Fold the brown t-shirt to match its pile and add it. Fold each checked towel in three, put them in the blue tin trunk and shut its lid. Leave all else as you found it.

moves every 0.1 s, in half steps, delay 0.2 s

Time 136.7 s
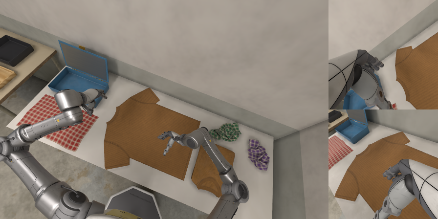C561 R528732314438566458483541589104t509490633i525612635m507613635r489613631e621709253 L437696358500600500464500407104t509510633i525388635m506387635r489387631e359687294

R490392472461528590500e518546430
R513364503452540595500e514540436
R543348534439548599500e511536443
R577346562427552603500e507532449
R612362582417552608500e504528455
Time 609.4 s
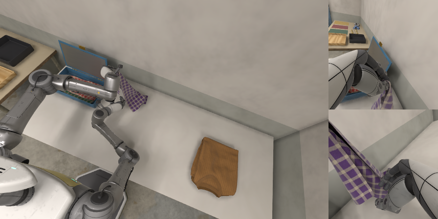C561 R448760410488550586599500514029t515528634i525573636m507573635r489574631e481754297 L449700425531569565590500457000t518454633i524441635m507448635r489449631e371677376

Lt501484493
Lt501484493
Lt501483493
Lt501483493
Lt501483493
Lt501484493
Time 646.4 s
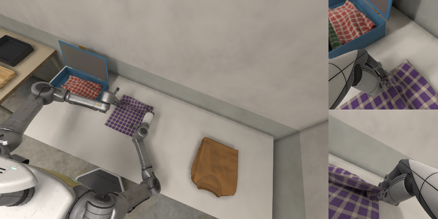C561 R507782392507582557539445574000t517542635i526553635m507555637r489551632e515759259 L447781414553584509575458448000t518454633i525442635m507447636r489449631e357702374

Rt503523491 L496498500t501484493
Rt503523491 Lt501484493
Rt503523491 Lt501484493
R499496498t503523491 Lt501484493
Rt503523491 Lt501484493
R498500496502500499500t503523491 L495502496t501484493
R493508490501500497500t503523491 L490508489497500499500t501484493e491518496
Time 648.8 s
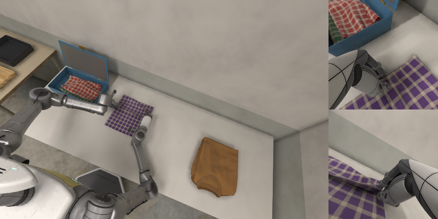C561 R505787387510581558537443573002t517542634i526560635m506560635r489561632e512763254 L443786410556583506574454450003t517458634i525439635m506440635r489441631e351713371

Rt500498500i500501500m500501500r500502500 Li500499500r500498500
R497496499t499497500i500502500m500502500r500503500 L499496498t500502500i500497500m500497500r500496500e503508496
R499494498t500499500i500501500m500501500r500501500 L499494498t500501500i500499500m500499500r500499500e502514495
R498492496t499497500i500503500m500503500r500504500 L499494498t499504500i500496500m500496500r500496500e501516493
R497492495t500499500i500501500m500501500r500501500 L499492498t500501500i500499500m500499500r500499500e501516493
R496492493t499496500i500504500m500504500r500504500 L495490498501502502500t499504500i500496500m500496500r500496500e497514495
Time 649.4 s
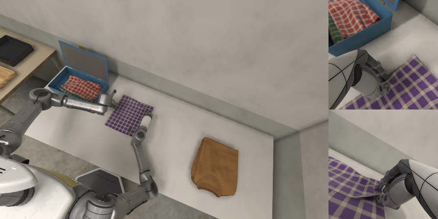C561 R505787387510581558537443573012t516537634i525564635m506564635r489565632e512763254 L443786410556583506574454450012t516463634i525435636m506435635r489435631e351714371

R496490488497500499500t500499500i500501500m500501500r500501500 L490486498504504503500t500501500i500499500m500499500r500499500e494510497
R494486480t499496500i500504500m500504500r500504500 L486480498505508504500t499504500i500496500m500496500r500496500
R492480475496500502500t500499500i500501500m500501500r500501500 L482472500505512504500t500501500i500499500m500499500r500499500
R489480470495500503500t499497500i500503500m500503500r500503500 L478468498505516506500t499504500i500496500m500497500r500496500
R488480468495498503500 L475464499506516508500m500498500
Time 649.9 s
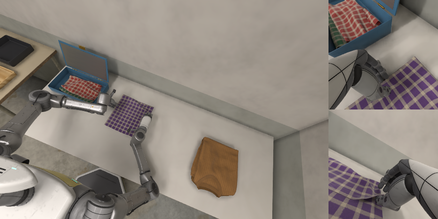C561 R504784385510582557537444574018t516534634i525568635m507568635r489568632e513762252 L441783410554584506573457447019t516467634i525432636m506432635r489431631e348716370

R492486475496498502500 L484474499504512507500r500498500
R496492488 L493488499
hold
hold
hold
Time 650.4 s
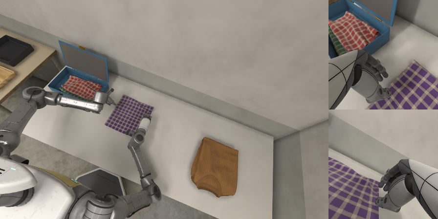C561 R502781379508584554537447576024t515531634i525571635m507571635r489571632e516761249 L437777409550586503568462438026t515470634i525428636m507429635r489428631e344711371

R495490491496500500500m500501500 L495492487505510504500m500499500
R494484483489500501500t500499500i500501500r500501500 L494486476510520511500t500501500i500499500r500499500
R492482480487498500500e528478510 L492484471512524514500
R491484478487498500500t500498500i500501500m500501500r500501500e527478509 L492486472509526513500t500501500m500499500
R490486480488498502500t500499500e522480509 L492488472509526513500r500499500
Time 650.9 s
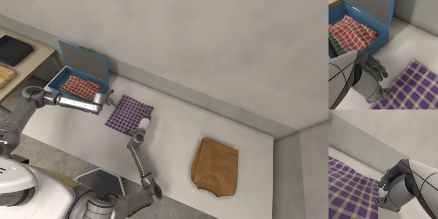C561 R501780377507586551538450578024t515531634i525571635m507571635r489571632e518759249 L436776407547588502565467432027t515471634i525428636m507428635r489428631e343710372

R490486480488498502500t500499500i500501500m500501500r500501500 L495490473509524513500t500501500i500499500m500499500r500499500
R492488480487498500500 L492492472509524513500
R492490480487500500500t500499500i500501500m500501500r500501500 L493492474508526512500t500501500m500499500r500499500
R490490480488500502500 L493492474508526512500t500501500e496482505
R490492480488498502500t500499500i500501500m500501500r500501500 L495494473506526511500t500501500i500499500m500499500r500499500
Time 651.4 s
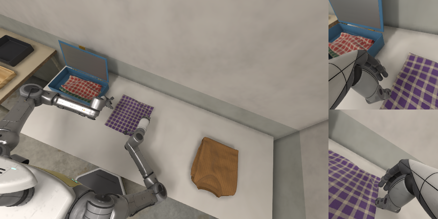C561 R499777372506591541537460584027t515529634i525572635m507572635r489573632e524755250 L434773400536593501551481416029t515472634i525427636m507427635r489426631e342707373

R492494480489498501500t500499500 L495496473506526511500t500501500
R492494480489500501500i500501500m500501500 L493498474506526511500
R490496480488500502500t500499500 L494496476506526511500
R490498480488498502500i500501500r500501499 L496498475505526509500t500501500m500499500
R490500480489498501500 L496502475505526509500
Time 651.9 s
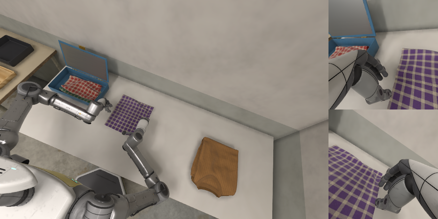C561 R497775366504595531537469588030t515528634i525573635m507574636r489574632e527752251 L432772394526597500530491405031t515473634i525425636m507426635r489425631e340703373

R492500480489500501500t500499500m500501500r500501500 L495504473505526509500e496490502
R493500481487500500500 L496504475505526509500e499488503
R491502482487500500500t500499500i500501500r500501500 L496506475503524510500i500499500r500499500e499490503
R490504480489500501500 L496508475503524510500e498494501
R492506480489500501500t500499500 L496510475505526509500e498494501
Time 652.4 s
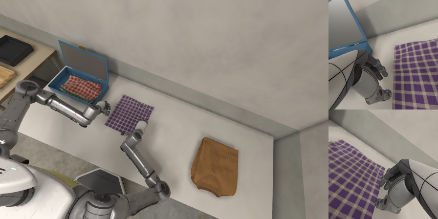C561 R495776361503598521536480591032t515527634i525574635m507575636r489575631e528751252 L431773387517599499507498400032t515474634i525425636m507425635r489425631e339700374

R492506480489500501500 L496512475505526509500
R490506480489498501500t500499500m500501500r500501500 L499512476503526510500t500501500m500499500
R491508482489498501500 L499514476503524510500
R493510481489500501500t500499500i500501500 L499516476505524509500
R493510481488500502500 L499516476504526507500
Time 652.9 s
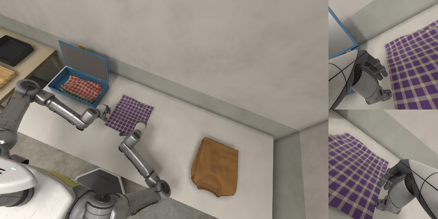C561 R492778355502599511536489593033t515526634i525575635m507575636r489576631e528750253 L430776381508600499484501401033t515474634i525424636m507424635r489424631e339699374

R491510482489500501500 L497516477502524508500
R494506488494500501500 L497510486501514506500
L499502494
hold
hold
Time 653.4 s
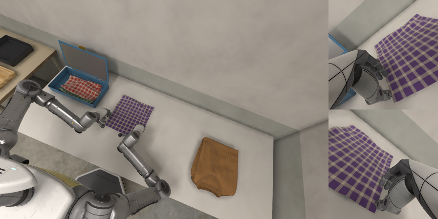C561 R490781351501600502536498593035t514525634i525576635m507576636r489577631e528750253 L430781376500600501464501407034t514474634i525424636m507424635r489424631e340700374

hold
R499510498e503498501 L499510498
R501522497 L500522496
R500528496 L502528495e505518497
R500528496 L501528497e507518496
R498528496 L501528497e507518496
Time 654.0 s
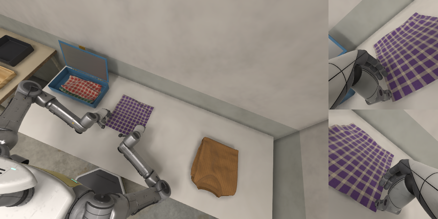C561 R491783351501600502536498593035t514525634i525576635m507576636r489577631e528750253 L430783376500600501464501407034t514474634i525424636m507424635r489424631e340702374

R499524498 L500526496e504520495
R499514498 L500516496e504510498
hold
hold
R499500498
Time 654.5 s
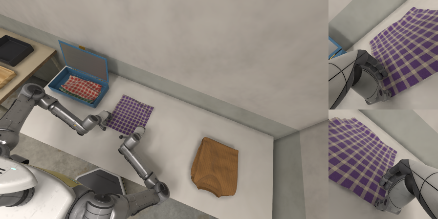C561 R491790351501600502536498593035t514525634i525576635m507576636r489577631e527752250 L430790375500600501464501407034t514474634i525425636m507424635r489424631e342706373

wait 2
R500500500t500501500i500499500m500499500r500497500 L498500501t500498500i500502500m500501500r500503500
R501500502t500507499i500496499m500497499r500494500 L500500504t500493499i499505499m500502500r500506500
R502498504t501514497i499493498m500496498 Lt501486497i499508498m500504499
R502498504t502520495i499489498m500494498r500496500 L502500504t502480495i499511497m500506498r500504500
R500498504t501516495m500495499r500498500 L502498504t501484495i499509497m500506498r500503500
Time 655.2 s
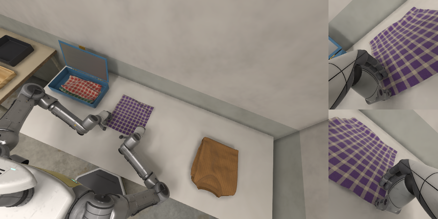C561 R491790351501600502536498593029t515529634i525574635m507574635r489573631e527752250 L430790376500600501464501407028t515471634i525428635m507425635r489428632e342706373

R499498503t500507498i500496499r500497500 Lt500490497i499507499r500503500
R501498502t498488504i501505502m500501502r500499500 L501498502t499495499m500503500r500503500
R501498502t498489505i501503502m500499502r500498500 Lt499497500i500503500m500503500r500503500
Rm500497501 L501498502t499495499i500504499m500503500r500503500
R499498503i500501500m500499500r500497500 Lt499495499i500506499m500504500r500503500
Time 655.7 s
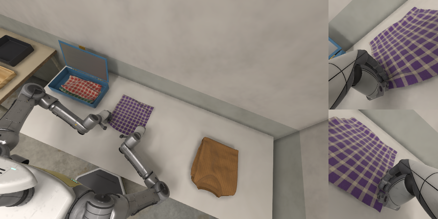C561 R491790352501600502536498593014t517539632i525568634m507570635r489569631e527752251 L431790377500600501464501407003t518454630i523438633m507432633r489433631e342706373

Rt501508498i499495499m500498499r500495500 L498498501t499494498r500503500
Rt501516495i499491497m500496498 L498498501t499493498i499507498m500503500r500503500
R500498500t502519494i499489497m500495498 Lt500492498i499508498m500503500r500503500
Rt501513496 Lt500492497
R500498500t498488504i501506503m500502502 L500500500t500491496i499509497m500502499r500502500
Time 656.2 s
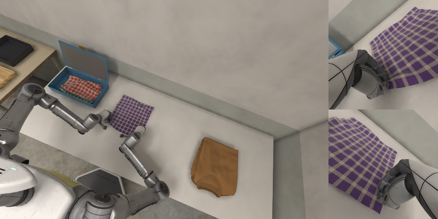C561 R492790353501600502536498593002t518545631i524562633m507565634r489563631e527752252 L431790377500600501464501407000t518453631i524438634m507437633r489438632e342705373

Rt498489504i501503502m500500502 Lt500491497m500502499r500503500
Rt498494502i500502501m500502501 Lt500493498i499508498m500502500
Rt500509497i499495498m500497499r500497500 Lt500494498i499507498m500501500
Rt500498501i500499500m500499500r500500501 Lt500495498
Rt500502500i500499500r500497500 Lt499497499i500506498m500501500r500501500
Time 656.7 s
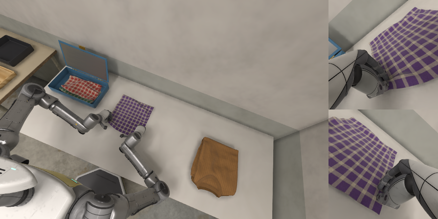C561 R492790353501600502536498593007t517541633i525564635m507564635r489563631e527752252 L431790378500600501464501407000t518453632i524439635m507439634r489442632e342705373

Rt500505499i500498500m500498500 Lt500496499
Rt500498501i500500501m500498501r500499500 Lt500490496i499510496m500502499
Rt499497501m499500500 Lt500489496
Rt500504499i500497499m500498499r500498500 Lt500490496
Rt500498501i500499500m500498500r500498500 Lt500489496m499502500
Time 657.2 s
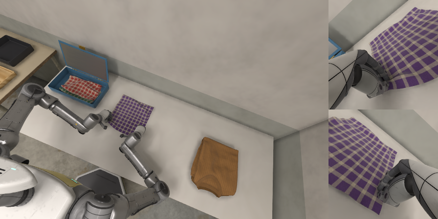C561 R492790353501600502536498593001t518544633i524561635m507561635r489560631e527752252 L431790378500600501464501407000t518453632i525439635m507440634r489443632e342705373

Rt500501501i500496500m500496500r500495500 Lt500489496
Rt500500502m500496501r500495500 Lt500489495
Ri500496500m500496500r500494500 Lt500489496m500503499r500501500
Rt501504500i500495500m500495500 Lt500489496i498511497
Rt501505500i500495500m500495500r500497500 Lt500489496
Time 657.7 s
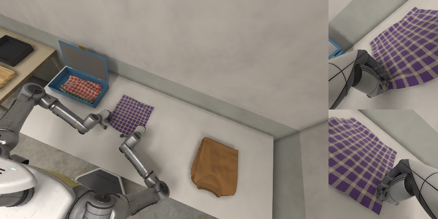C561 R492790353501600502536498593000t518545635i525558635m506557635r489555632e527752252 L431790378500600501464501407000t518453632i525439635m506440634r489443632e342705373

Ri500494499m500495500 Lt500488495i498511496
R500500500t501509497i499494498m500498499 Lt501487495i498511496m500503499r500501500
Rt502517494i497489496m500495497 Lt501487495
Rt503525490i496486494m499494496 Lt501487495
Rt503524491 Lt501487495i498512496
Rt503523491 Lt501487495
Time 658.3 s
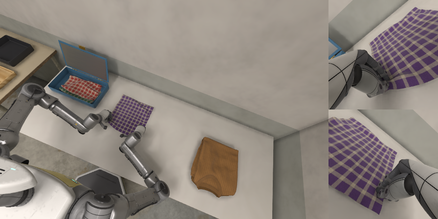C561 R492790353501600502536498593000t518547635i526555636m507553635r489551632e527752252 L431790378500600501464501407000t518453632i525440636m506441634r489444632e342705373

Rt502522491 Lt501487495m500504499
Rt502522491 Lt501486494i497512495r500501500
Rt502522491 Lt501486494
Rt502521491 Lt501486494
Rt502521491 Lt501486495
Rt502521491 Lt501486495
Rt502521491 Lt501486495
R497500499t502521491 Lt501486494i498513495m500504498r500501500
Rt502521491 Lt501486494
Rt502521491 Lt501486494
Rt502521491 Lt501486494
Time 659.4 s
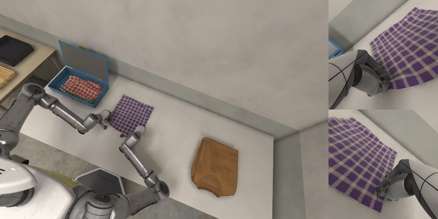C561 R492790353501600502536498593000t518549635i526556636m506552635r489551632e527752252 L431790378500600501464501407000t518452632i526439636m507441635r489446632e342705373

Rt502521491 Lt501486494
Rt502521491 Lt501486494
R501496502t502521491 L499494503t501486494
R502484508t502521491 L502484508t501486494
R505474513t502521491 L505476513t501486494
R506472515t502521491i496485494 L506472515t501486494
R506472515t502521491 L506470515t501486494
R506470517t500499500i499497499m501503501r500502500 L506470515t501486494e504472507
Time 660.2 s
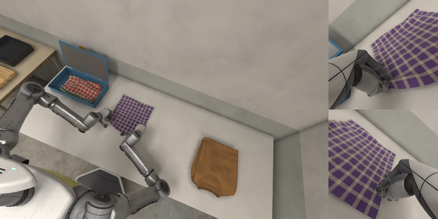C561 R493787355501600502536498593000t518549635i526556636m506552635r489551632e527751254 L432787380500600501464501407000t518452632i526440636m507441635r489446632e342703373

R506470520t499497500i499498499r500504500 L506470517t501486494
R508472520 L508470520t501486494
R509472522 L509472522t501486494
R507470523t500503499i499496499m500501500 L507472523t501486494
R508470525t500502499i499497499 L508470525t501486494
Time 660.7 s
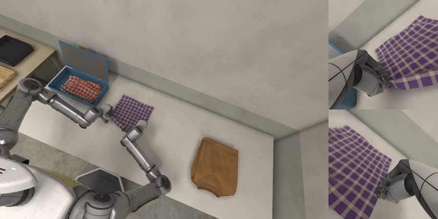C561 R495780361501600502536498593000t518546635i526557636m506553635r489555632e529748259 L434779385500600501464501407000t518452632i526440636m507441635r489446632e343697375

R509470527 L509470527t501486494
R508476520e506482524 L508476520t501486494
R503488510t500503499i499497499 Lt501486494
Lt501486494
Lt501486494
